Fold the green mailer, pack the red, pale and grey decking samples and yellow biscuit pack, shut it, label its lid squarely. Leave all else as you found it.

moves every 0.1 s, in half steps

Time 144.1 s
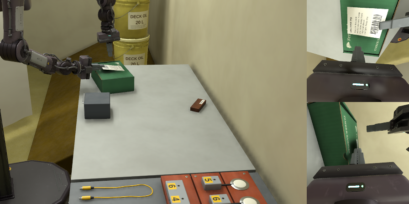C525 R442672709579519558519402507000e367619607 L450664728507600503407508464000e392562765

R496508497488498531500 L535512434
R498508500488498529500 L532522440
R498506502491500525500 L522542457
R500502502493500519500 L509552477
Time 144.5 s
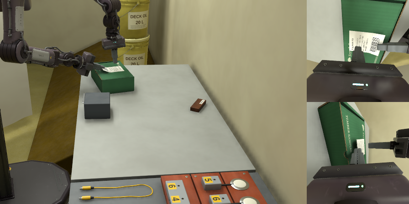C525 R442673709572541556540409515000e369619603 L457670715507600503407508464000e398567751

R498500500497500510500 L501540492
L498522500
L498514502
L496510501
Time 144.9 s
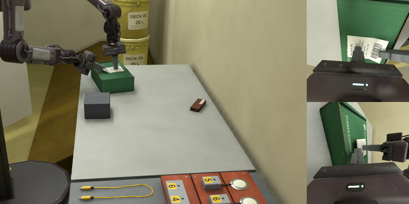C525 R442674709570545555544411516000e369618603 L458676714507600503407508464000e398570747

L498510502
hold
hold
R498500502500500502512
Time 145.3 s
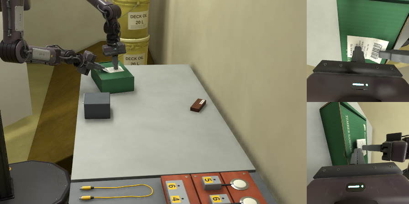C525 R442674709570545555543411517000e369618603 L458676714507600503407508464000e398570747

hold
R498500502500500500500
hold
hold
